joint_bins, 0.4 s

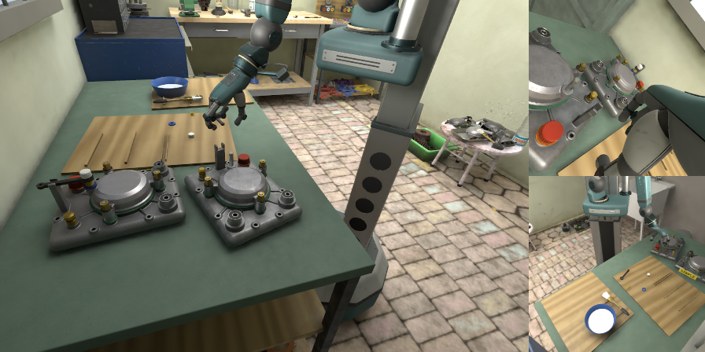R joints -63 39 129 -27 -8, 266 422 924, 9 -1 -100, 36 93 2, 35, tips 16 11 115, 16 80 112, 6 44 74. Torso joints 747. Base. Camera -133 946 1251, 38 -71 -59, -86 -50 6

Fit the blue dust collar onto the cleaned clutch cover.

164 138 105 137 162 69 127 129 128 128 124 128 129 128 128 128 128 128 128
